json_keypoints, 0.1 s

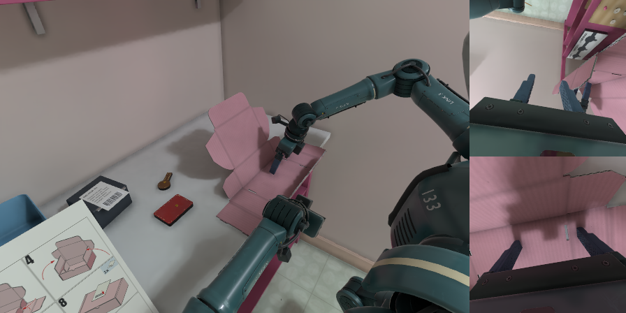R 556 -151 797, 28 7 -96, 22 -97 0, 110. L 330 33 846, 15 -74 -66, 99 15 6, 50. Base. Camera 115 467 1359, 60 -54 -58, -68 -73 -2
{"right": {"points": [521.9, -159.1, 911.9, 541.0, -87.9, 797.0, 570.1, -214.5, 796.9]}, "left": {"points": [311.3, 121.1, 924.8, 364.4, 38.1, 847.8, 295.3, 27.6, 843.4]}, "base": [0.0, 0.0, 0.000]}

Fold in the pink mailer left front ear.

{"right": {"points": [520.4, -160.5, 899.7, 537.1, -89.5, 784.4, 566.1, -216.2, 783.9]}, "left": {"points": [311.4, 137.3, 902.4, 365.2, 54.5, 825.8, 296.6, 40.3, 824.9]}, "base": [-0.1, 0.0, 0.000]}
